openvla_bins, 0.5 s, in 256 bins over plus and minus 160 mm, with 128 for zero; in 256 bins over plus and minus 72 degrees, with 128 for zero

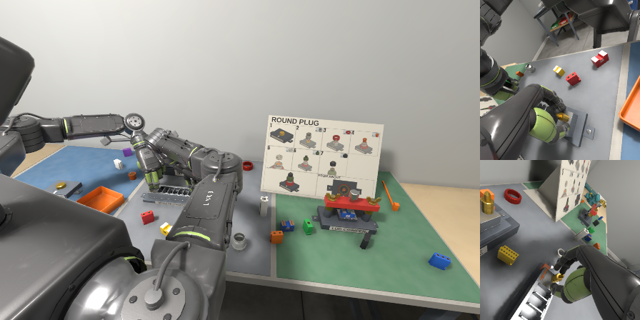R -148 102 815, -2 85 52, 100 2 1, 24, tips 15 27 124, 24 66 125, 7 66 125, -10 41 64, -22 40 58. L -323 89 831, -2 85 53, -63 -42 65, 24, tips 15 -27 124, 23 -67 126, 7 -66 125, -10 -40 63, -22 -40 58. Base. Camera 1463, 2 -85 -52

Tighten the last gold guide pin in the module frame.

128 128 127 130 54 83 62 128 128 128 128 128 128 128 128 128 128 127 129 129 128 129 129 128 127 130 54 83 62 128 128 128 128 129 128 128 128 128 128 128 129 128 128 128 128 128 128
